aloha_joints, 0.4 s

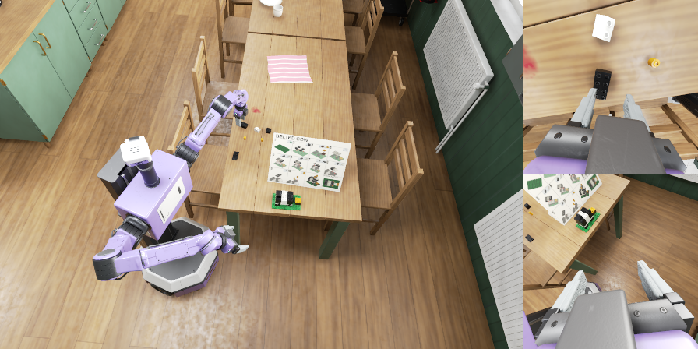R joints 158 37 42 106 -11 -53 -12, 505 -70 1092, 31 57 -76, 88 -48 0, 94. L joints 153 46 -81 83 42 -61 -86, 121 749 812, 0 -1 -100, -4 -100 1, 51. Torso joints 635. Base. Camera 772 -557 2431, -19 51 -84, 91 40 4
[2.673, 0.803, -1.406, 1.444, 0.738, -1.065, -1.499, 0.55, 2.751, 0.640, 0.735, 1.844, -0.198, -0.931, -0.205, 1.00, 0.635, 0.000, 0.000, 0.000]

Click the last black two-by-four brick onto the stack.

[2.652, 0.881, -1.428, 1.339, 0.775, -1.101, -1.536, 0.55, 2.752, 0.639, 0.735, 1.843, -0.197, -0.933, -0.203, 1.00, 0.634, 0.000, 0.000, 0.000]
